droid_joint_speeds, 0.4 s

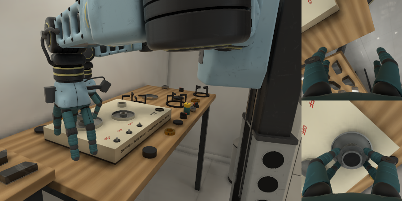R joints 82 -4 -94 57 85 -83 41, 510 61 96, 0 -1 -100, 93 36 0, 51, tips 19 -33 131, 19 34 131, -19 35 131, -19 -34 131. L joints 93 81 -100 123 86 -84 1, 388 328 143, 0 0 -100, -76 65 0, 112, tips 19 66 131, 19 -66 131, -19 -66 131, -19 66 131. Torso joints 714. Base. Camera 135 712 361, 20 -94 -28, -98 -21 3

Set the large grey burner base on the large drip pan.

[-0.05, -0.02, -0.02, -0.04, -0.03, 0.04, -0.02, 0.68, 0.000, 0.000, 0.000, 0.000, 0.002, 0.000, 0.000, 0.000, 0.000, 0.000, 0.000, 0.000, 0.00, 0.00, 0.00, 0.00, 0.00, 0.00, 0.00, 0.00, 0.000, 0.000, 0.000, 0.000, 0.000, 0.000, 0.000, 0.000, 0.000, 0.000, 0.000, 0.000, 0.000, 0.000, 0.000, 0.000]
